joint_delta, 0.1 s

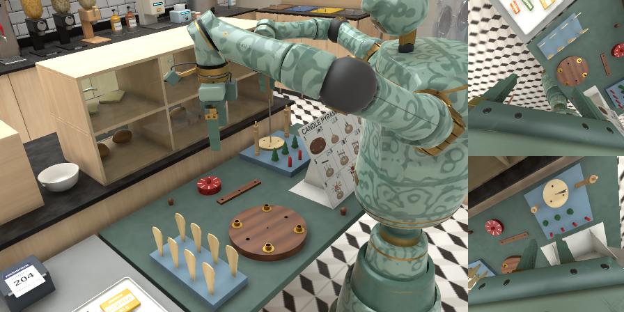R joints 128 76 -116 102 -119 116 -144, 420 -444 331, -1 0 -100, -77 -64 1, 36. L joints 135 38 -113 78 162 -123 79, 507 266 480, 0 0 -100, 0 -100 0, 110. Torso joints 369. Base. Camera 375 1056 853, 12 -87 -48, -99 -9 -7

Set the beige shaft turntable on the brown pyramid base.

R479531488432483470439500 B500500500
